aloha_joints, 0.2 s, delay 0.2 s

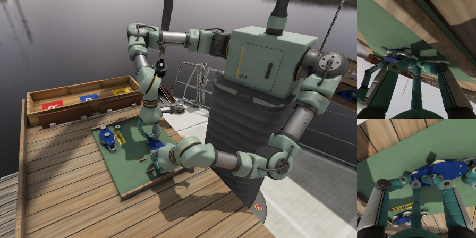R joints 98 47 -119 114 -117 79 -160, 441 -247 913, 0 0 -100, 92 40 0, 27, tips 0 -21 147, 18 11 147, -19 11 147. L joints 45 3 -43 77 -142 93 74, 514 -133 891, -5 -70 -71, 54 58 -61, 0, tips 0 8 146, 6 -3 147, -7 -3 147. Torso joints 416. Base. Camera 870 279 1465, -62 -54 -57, -68 73 5
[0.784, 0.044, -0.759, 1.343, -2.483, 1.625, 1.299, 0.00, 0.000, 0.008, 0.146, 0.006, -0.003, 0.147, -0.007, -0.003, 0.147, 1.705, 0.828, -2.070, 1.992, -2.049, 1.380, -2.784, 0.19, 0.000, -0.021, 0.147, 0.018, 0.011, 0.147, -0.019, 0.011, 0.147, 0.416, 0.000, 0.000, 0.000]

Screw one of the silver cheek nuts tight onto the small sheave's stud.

[0.784, 0.044, -0.759, 1.344, -2.483, 1.626, 1.300, 0.00, 0.000, 0.005, 0.145, 0.002, -0.001, 0.144, -0.002, 0.000, 0.144, 1.625, 0.855, -1.957, 1.994, -2.111, 1.469, -2.046, 0.04, 0.000, -0.014, 0.144, 0.009, 0.005, 0.143, -0.010, 0.006, 0.143, 0.416, 0.000, 0.000, 0.000]
